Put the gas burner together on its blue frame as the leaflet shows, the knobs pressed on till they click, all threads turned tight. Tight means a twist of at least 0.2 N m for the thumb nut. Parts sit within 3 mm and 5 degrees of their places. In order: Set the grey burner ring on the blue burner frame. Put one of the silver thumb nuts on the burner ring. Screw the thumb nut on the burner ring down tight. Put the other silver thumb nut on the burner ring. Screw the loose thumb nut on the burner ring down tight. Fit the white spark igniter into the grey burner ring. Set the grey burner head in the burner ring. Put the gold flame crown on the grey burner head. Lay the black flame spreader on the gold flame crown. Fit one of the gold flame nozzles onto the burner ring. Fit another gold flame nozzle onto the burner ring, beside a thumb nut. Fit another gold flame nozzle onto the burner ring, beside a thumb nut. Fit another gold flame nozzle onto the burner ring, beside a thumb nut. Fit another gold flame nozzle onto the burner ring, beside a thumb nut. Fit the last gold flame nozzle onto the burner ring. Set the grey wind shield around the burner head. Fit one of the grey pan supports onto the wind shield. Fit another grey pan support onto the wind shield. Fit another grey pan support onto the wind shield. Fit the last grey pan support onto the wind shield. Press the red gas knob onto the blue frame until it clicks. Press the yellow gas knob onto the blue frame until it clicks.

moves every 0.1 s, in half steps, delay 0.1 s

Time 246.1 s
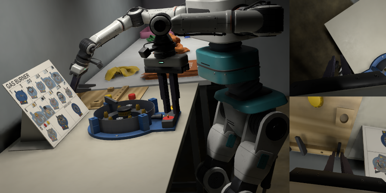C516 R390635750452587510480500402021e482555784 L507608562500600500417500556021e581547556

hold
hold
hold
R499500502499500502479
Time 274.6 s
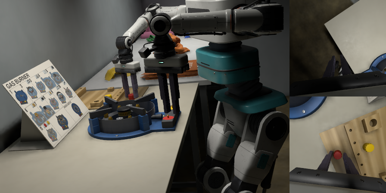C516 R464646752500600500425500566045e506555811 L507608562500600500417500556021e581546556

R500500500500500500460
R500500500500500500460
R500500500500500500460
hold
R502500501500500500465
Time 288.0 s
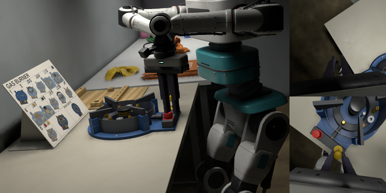C516 R512630671500600500468500595032e475548735 L507608562500600500417500556021e581546556

R497502501
R490510498
R483518495499500502500
R486524496
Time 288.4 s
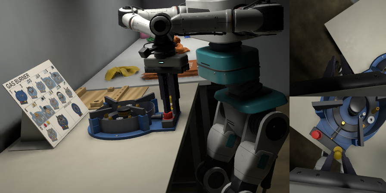C516 R511632671500600500468500595032e474548735 L507608562500600500417500556021e581546556

R494526498
R500526500
R499526502
R500524500
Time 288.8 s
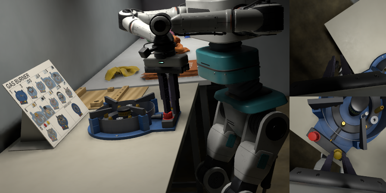C516 R509637671499600499468500595032e474551735 L507608562500600500417500556021e581546556

R500528500
R499528502
hold
hold
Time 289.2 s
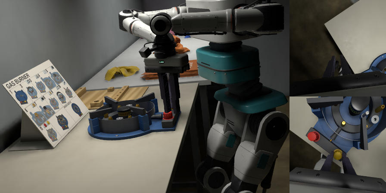C516 R510638671499600499468500595033e474552735 L507608562500600500417500556021e581546556

hold
R499508502
R499496502
R499494502
hold
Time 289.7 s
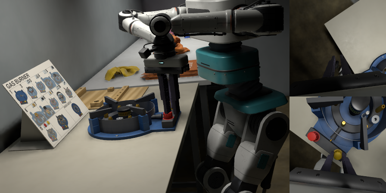C516 R510638671499600499468500595032e474552735 L507608561500600500417500556021e581547556

R500492500
hold
R500492500500500500511
hold
hold
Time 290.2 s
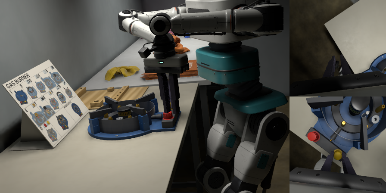C516 R510638671499600499468501595032e474552735 L507608561500600500417500556021e581546556

hold
R499494502
R499478502
R500454500502496501540
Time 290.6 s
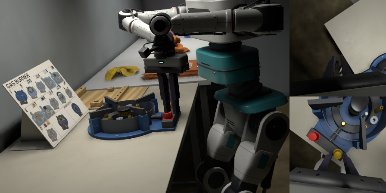C516 R509636671499600499468501595043e474552735 L507608562500600500417500556021e581546556

R500428500502480501540
R500408500501460498525
R500400500501446498500
R500400500500442500500
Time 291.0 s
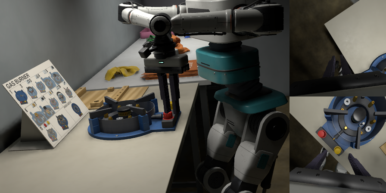C516 R509619671499600499449500586089e475544737 L507608562500600500417500556021e581546556

R502404501500442500500
R502414501503446499500
R500436500503460499500
R498458499500474500500
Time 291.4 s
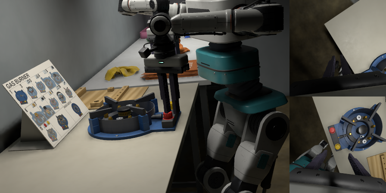C516 R509599671500600500419500558089e477536739 L507608562500600500417500556021e581546556

R500480500500488500500
hold
hold
hold
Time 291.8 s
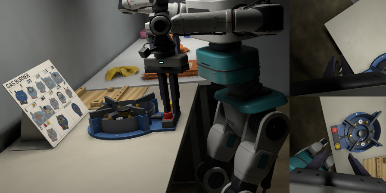C516 R510595671500600500414500552089e477534739 L507608562500600500417500556021e581546556

hold
hold
hold
hold
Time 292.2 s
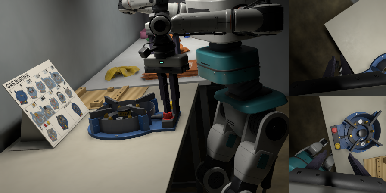C516 R510595671500600500414500552089e477534739 L507608562500600500417500556021e581546556

hold
hold
hold
hold
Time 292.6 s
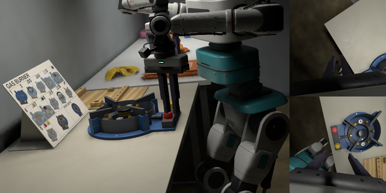C516 R510595671500600500414500552089e477534738 L507608562500600500417500556021e581546556

done
